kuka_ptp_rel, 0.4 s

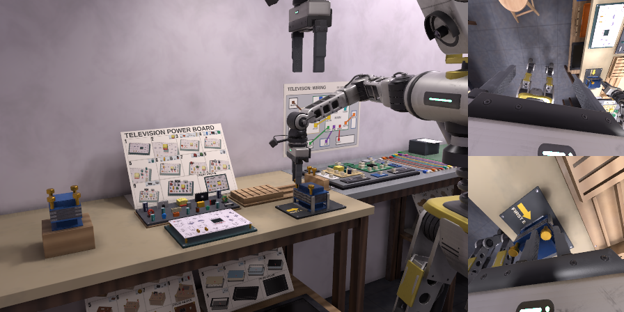R joints 79 100 -101 112 -96 69 -165, 282 -478 102, 0 0 -100, -4 -100 0, 28. L joints 142 1 -121 59 -32 99 -133, 440 10 492, 0 0 -100, 0 -100 0, 110. Torso joints 458. Base. Camera 746 800 489, -18 -96 -22, -98 19 -2

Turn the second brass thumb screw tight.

R: PTP_REL {A1 -0.11, A2 0.00, A3 -0.12, A4 0.16, A5 -0.14, A6 -0.20, A7 0.20}
